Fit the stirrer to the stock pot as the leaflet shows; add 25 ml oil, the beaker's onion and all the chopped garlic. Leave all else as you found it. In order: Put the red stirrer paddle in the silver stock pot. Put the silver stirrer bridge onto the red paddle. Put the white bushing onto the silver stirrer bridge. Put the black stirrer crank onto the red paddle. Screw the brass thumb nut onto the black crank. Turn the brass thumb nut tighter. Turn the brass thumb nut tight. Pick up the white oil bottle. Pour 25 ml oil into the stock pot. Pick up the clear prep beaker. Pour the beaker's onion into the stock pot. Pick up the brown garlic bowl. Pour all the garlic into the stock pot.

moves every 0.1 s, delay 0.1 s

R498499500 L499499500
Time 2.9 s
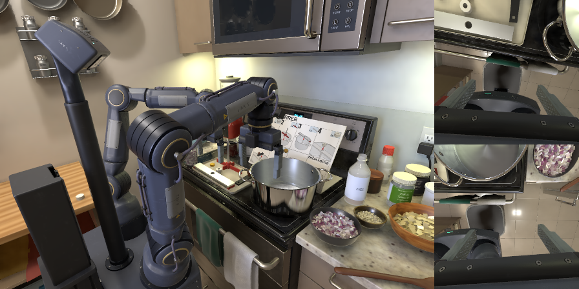C522 R526584404500600500569500427110e471536350 L488598462500600500569500427110e410535468

R498497500 L499497500
R499490500e500491500 L498491500e500491500
R499482499e500482500 L498482499e499482500
R498476499e500477500 L498475499e500477500
R498472500e501478500 L499472500e500478500
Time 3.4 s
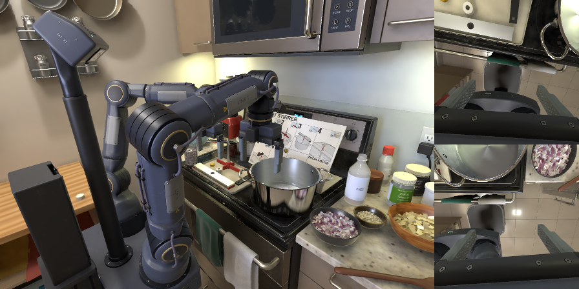C522 R526578404500600500569500427110e471532350 L488593462500600500569500427110e410532468

R499473500e501478500 L499474500e500478500
R499477500e500478500 L499478500e500478500
R498479500e500479500 L498479500e500479500
R498479500e500479500 L498479500e500479500
R499484500e499479500 L498484500e500479500
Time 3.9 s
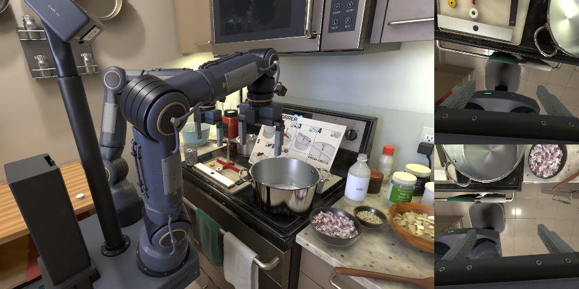C522 R526565404500600500569500427110e472520350 L488580462500600500569500427110e410520468

R499492500e499485500 L499492499e500486500
hold
L499499500
hold
hold
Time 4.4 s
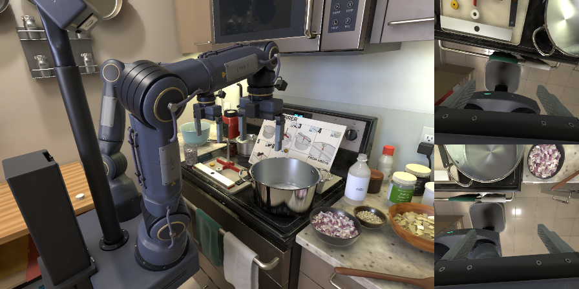C522 R526563404500600500569500427110e471515350 L488577462500600500569500427110e410514468

hold
B500493499
B500480497
B500465495
R502500495 B500452493
B500444492
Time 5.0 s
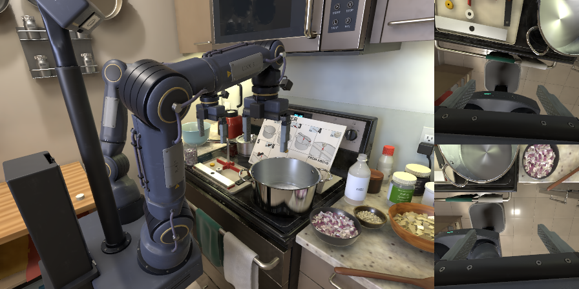C522 R531562399500600499568499427110e476515344 L493577456500600500568500427110e416514462

B500440491
B501443491
B501448492
B500459494
B500472496
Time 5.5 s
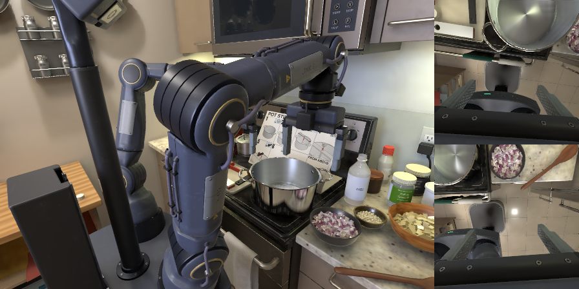C522 R552563372500600500566500425110e495515321 L516577431500600500566500425110e438514441

B500487498
hold
hold
hold
hold
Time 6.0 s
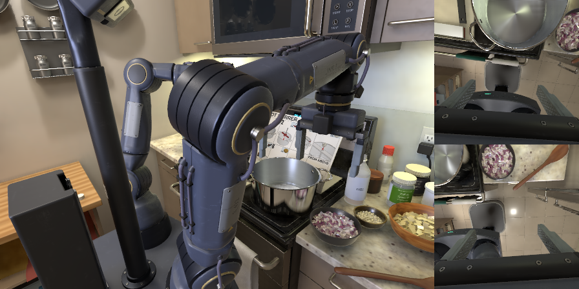C522 R556562367500600500565500424110e499515315 L520577426500600500565500424110e443514435

hold
hold
hold
L497502513500500500460
L496505527500500500460
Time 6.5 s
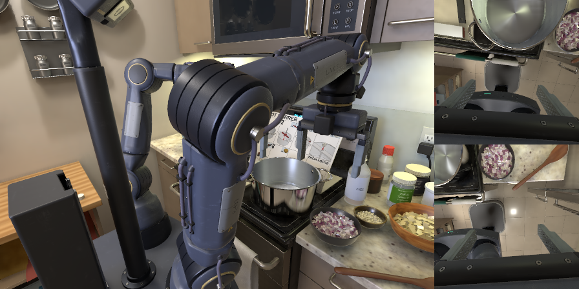C522 R557562367500600500565500424110e499515315 L521577425500600500565500424110e443514435

L495507541500501500460
L494508548
L493509553500501500460
L493510553500500499465
L494510553500500499500
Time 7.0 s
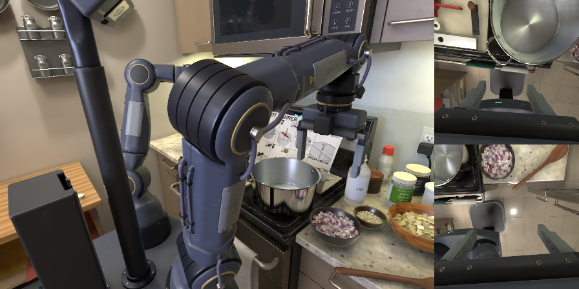C522 R557562367500600500565500424110e499515315 L518581446499600500564500423070e441515441

L493510553
L494509552501501500500
L494509552
L494510553
L494510552500501500500
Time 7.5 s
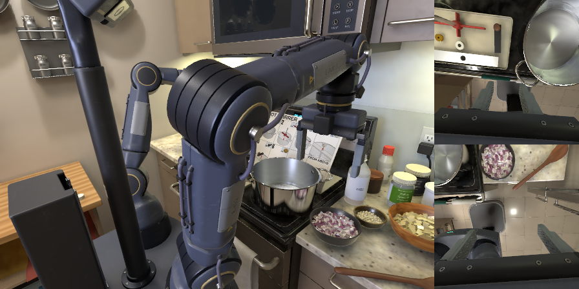C522 R556562367500600500565500424110e499515315 L514587474500600500564500423045e441518448

L494510552
L494509552
L494509553
L494510553501501499500
L494510551
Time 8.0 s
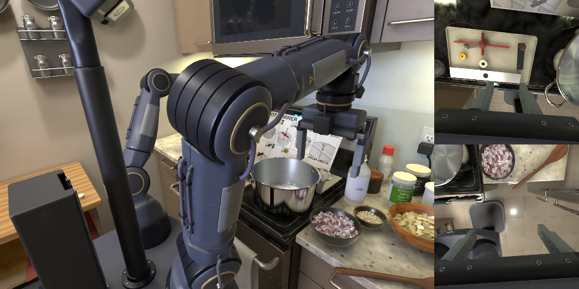C522 R556562367500600500565500424110e499515315 L510592502500600499563500422045e447524458

L494510551
L495510542
L496509531500501500500
L497505518
hold
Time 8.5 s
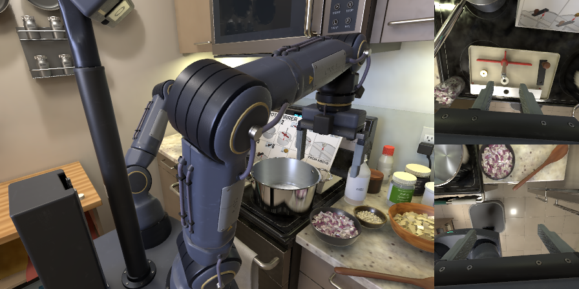C522 R556562367500600500565500424110e499515315 L507598526500600499562499421045e453535470

hold
hold
hold
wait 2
L499499498
hold
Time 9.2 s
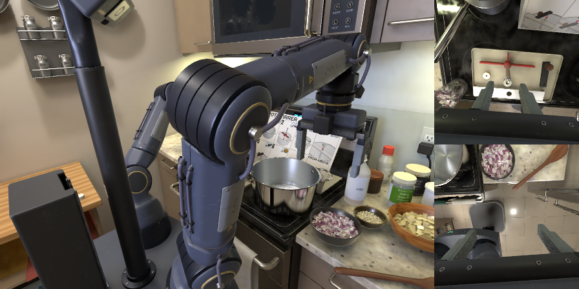C522 R556562367500600500565500424110e499515315 L507598528500600500561500421045e453536471

hold
hold
L500507499
L500516499
L500526499501499500500
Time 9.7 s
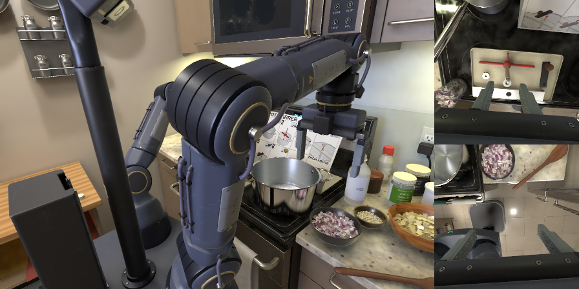C522 R556562367500600500565500424110e499515315 L507600527500600500561500421045e453536470

L500530499
L500528499
L500523499
L500516499
L500510499
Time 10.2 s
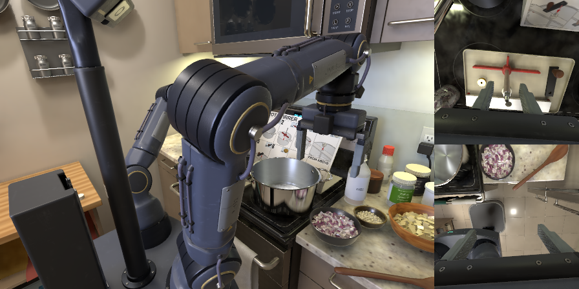C522 R556562367500600500565500424110e499515315 L508614527500600500562500422045e454538472

L499504499
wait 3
L499499499500500500460
L499499499500500500460
L499499499500500500460
hold
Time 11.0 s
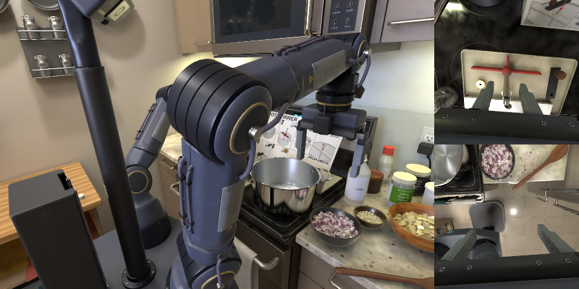C522 R556562367500600500565500424110e499515315 L508616527500600500562500422045e454538472

L500499500500500500466
hold
hold
L499500499
hold
L499499499
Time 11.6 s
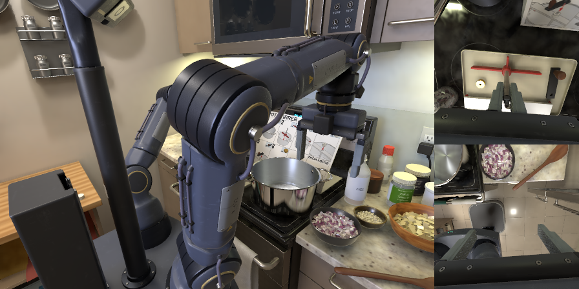C522 R556562367500600500565500424110e499515315 L508616527500600500562500422011e454539472

L499497499
L499491499
L500483499
L502472495500503500500
L506462488500508500500
L513462477500516500500
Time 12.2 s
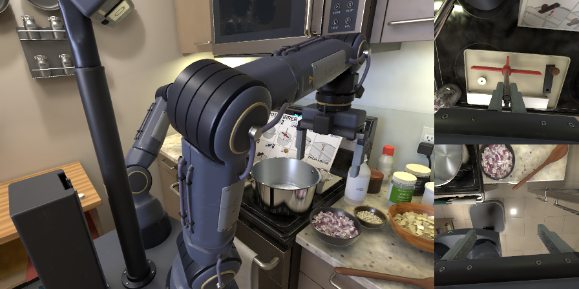C522 R556562367500600500565500424110e499515315 L509608526500600500560500420011e454537471

L519467468500522499500
L523471463500526500500
L523472463500527500500
L523473463500527500500
L522473462500527499500
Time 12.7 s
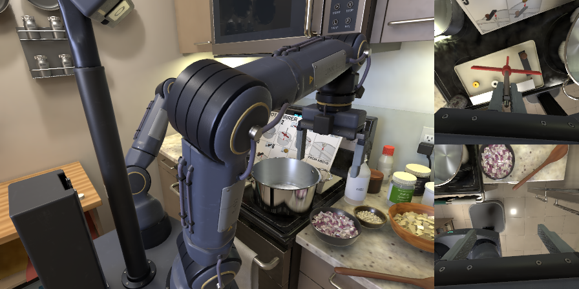C522 R556562367500600500565500424110e499515315 L520591509500600500520500402011e456532464

L523473461500527500500
L523474461500527500500
L524481460500528500500
L526487458500530499500
L526493457500531500500
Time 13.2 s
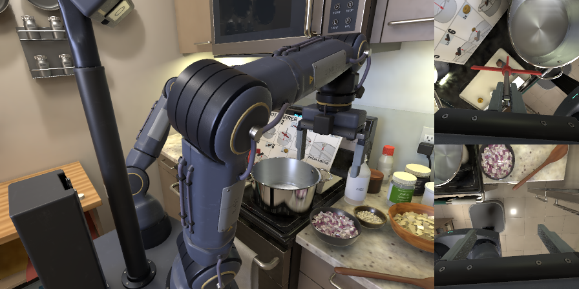C522 R556562367500600500565500424110e499515315 L534579489500600500470500405011e462531458

L527496456500532500500
L526499457500531500500
L526501457500531499500
L526502457500531499500
L526503458500531500500
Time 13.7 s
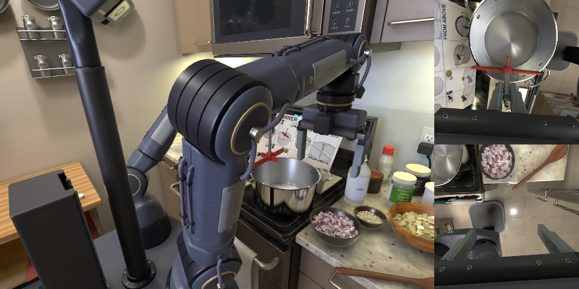C522 R557562367500600500565500424110e499515315 L550579467500600500422501437011e473535451

L522503463500527500500
L516502471500520500500
L508500485500511499500
hold
hold
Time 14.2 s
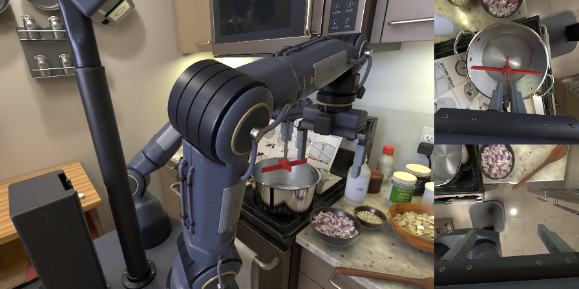C522 R557563366500600500565500424110e499515315 L560580453501600501405501469011e484541442

hold
hold
hold
L497499500
L497499501
hold
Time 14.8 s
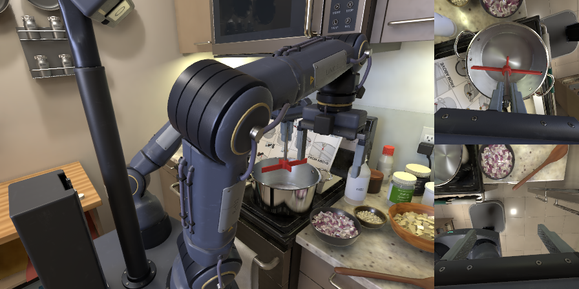C522 R557562367500600500565500424110e499515315 L560580453501600500405501469011e484541443

hold
hold
L498511500
L498525500
L498538500
L498544500
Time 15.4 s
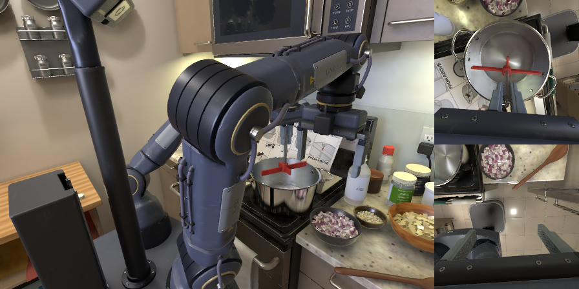C522 R557562367500600500565500424110e499515315 L560585453501600500405501469011e482540444

L498549500499500501500
L498548501
L498542501
L498530500
L498519500
